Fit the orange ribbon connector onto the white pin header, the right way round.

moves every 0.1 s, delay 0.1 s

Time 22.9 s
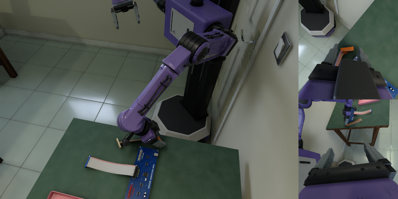C548 R472619477523560424403521487094e469599601 L509689365553582522535502406062e534602402

L500502501502481491500
hold
hold
L500500501
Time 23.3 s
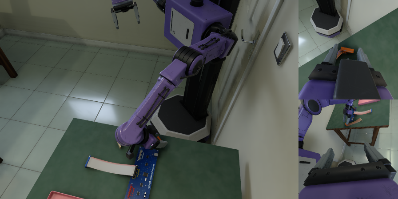C548 R472619477523560424403521487094e469599601 L509690366554575538559499419062e532614400

hold
hold
L501505500500502501500
L501510500500504502500
L502514501500505503500e498499502
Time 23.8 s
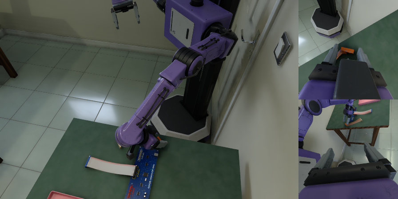C548 R472619477523560424403521487094e469599601 L509691366554575538558499419062e532614400

L501515501499505503500
L501512501
L501508501
hold
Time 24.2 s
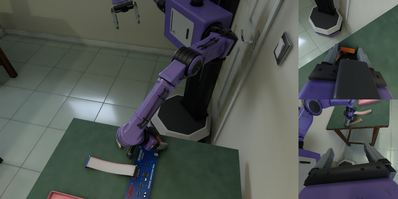C548 R472619477523560424403521487094e469599601 L510695366554576535554500416062e531614400

hold
L500501500
L500500500500500500497
hold
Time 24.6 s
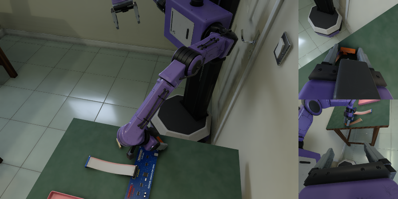C548 R472619477523560424403521487094e469599601 L510695366554577535554500416062e532614400

L500500500500500500497
hold
L500500500500500500497
hold
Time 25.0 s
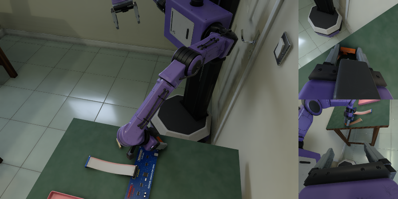C548 R472619477523560424403521487094e469599601 L510696366554577535554500416053e531614400

L500500500500500500497
hold
L500500500500500500497
hold
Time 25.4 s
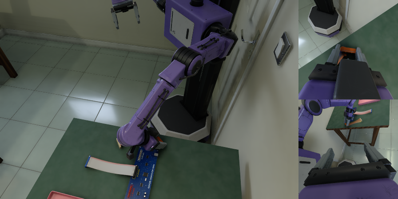C548 R472619477523560424403521487094e469599601 L510696366554577535554500416048e531614400

L500500500500500500497
hold
hold
L500497501
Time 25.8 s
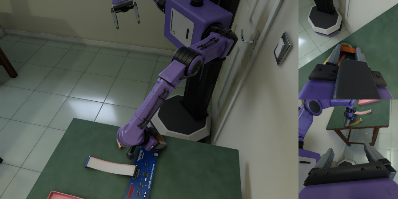C548 R472619477523560424403521487094e469599601 L510695366554577535554500416048e531614400

L500493501
L500487500
L500482500
L500480500
